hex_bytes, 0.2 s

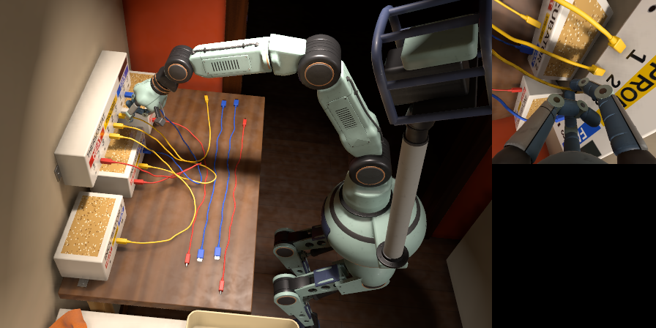R -262 934 998, -60 80 5, -80 -60 6, 15, tips 0 28 101, 8 -4 145, -10 -3 145. Base. Camera 1129, 5 74 67, 100 -7 0

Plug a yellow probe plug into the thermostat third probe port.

80182881B800800800D9E800800800800800800800800800800800800
